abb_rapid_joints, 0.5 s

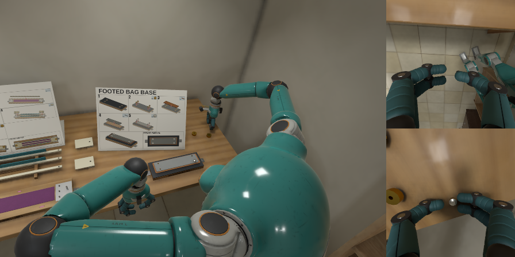R joints 62 83 -72 84 -87 65 -116, 450 -494 801, 0 -1 -100, 65 -76 1, 22, tips 0 -20 130, 12 19 131, -12 19 131. L joints 92 68 -89 132 -97 73 -36, 339 177 881, 0 0 -100, -50 -87 0, 14, tips 0 16 129, 12 -15 131, -12 -15 131. Torso joints 469. Base. Camera -6 478 1700, 38 -65 -66, -79 -60 14
T_ROB_R: MoveAbsJ [62.0,83.3,-72.5,83.8,-86.7,64.6,-115.9], vmax, fine, tool0;
T_ROB_R: g_MoveTo 21.9;
T_ROB_R: Set_thumb [0.0,-19.9,129.9];
T_ROB_R: Set_index [11.5,19.0,130.6];
T_ROB_R: Set_middle [-11.5,19.2,131.0];
T_ROB_L: MoveAbsJ [91.6,68.1,-88.6,131.5,-97.0,72.6,-36.0], vmax, fine, tool0;
T_ROB_L: g_MoveTo 13.9;
T_ROB_L: Set_thumb [0.0,15.9,129.5];
T_ROB_L: Set_index [11.5,-15.2,130.8];
T_ROB_L: Set_middle [-11.5,-14.9,130.8];
Set_torso [468.5];
Set_base [0.0,0.0,0.0];

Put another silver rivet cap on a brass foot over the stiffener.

T_ROB_R: MoveAbsJ [61.8,83.2,-72.4,83.7,-86.9,64.5,-115.9], vmax, fine, tool0;
T_ROB_R: g_MoveTo 22.0;
T_ROB_R: Set_thumb [0.0,-20.1,130.0];
T_ROB_R: Set_index [11.5,18.7,131.0];
T_ROB_R: Set_middle [-11.5,19.5,131.1];
T_ROB_L: MoveAbsJ [91.6,68.2,-88.5,131.6,-97.0,72.6,-36.0], vmax, fine, tool0;
T_ROB_L: g_MoveTo 14.1;
T_ROB_L: Set_thumb [0.0,16.4,130.0];
T_ROB_L: Set_index [11.5,-15.4,130.7];
T_ROB_L: Set_middle [-11.5,-15.0,130.7];
Set_base [0.1,0.0,0.0];
